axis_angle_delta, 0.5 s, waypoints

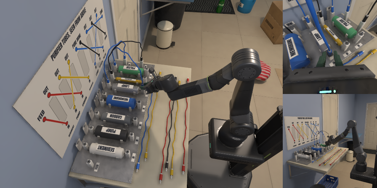R 631 -133 88, 63 -37 -69, -50 -87 1, 25. Base. Camera 512 620 999, 11 -60 -79, -99 -17 0

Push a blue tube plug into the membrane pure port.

position: -3.7 4.9 2.9; rotation: 0.78 0.44 -0.45 9.5
base: 0.0 0.0 0.0
